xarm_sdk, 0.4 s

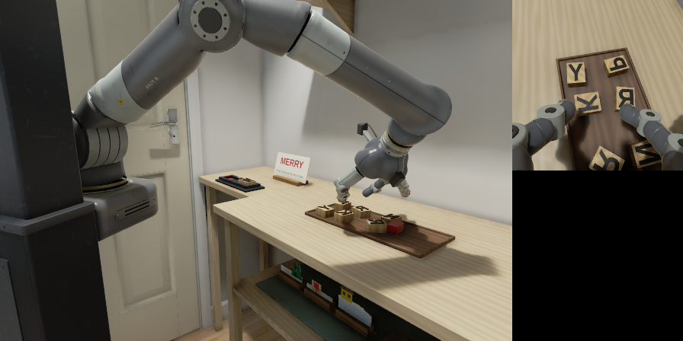R 373 -523 87, 51 43 -74, 68 -74 4, 50, tips 0 -37 176, 30 125 157, 0 36 178, -30 125 157. Base. Camera -418 -599 306, 90 40 -20, 40 -92 -2
arm.set_servo_cartesian([372.8, -523.4, 86.6, 177.1, -42.0, 44.5])
arm.set_gripper_position(279)
arm.move_thumb(0.0, -37.4, 176.0)
arm.move_index(30.3, 124.6, 156.9)
arm.move_middle(0.0, 35.8, 178.1)
arm.move_ring(-30.3, 124.6, 156.9)
base.move(0.0, 0.0, 0.0)

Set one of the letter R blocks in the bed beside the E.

arm.set_servo_cartesian([342.4, -570.4, 79.1, 176.4, -50.9, 22.6])
arm.move_thumb(0.0, -37.1, 176.0)
arm.move_middle(0.0, 35.7, 178.1)
arm.move_ring(-30.3, 124.6, 156.8)
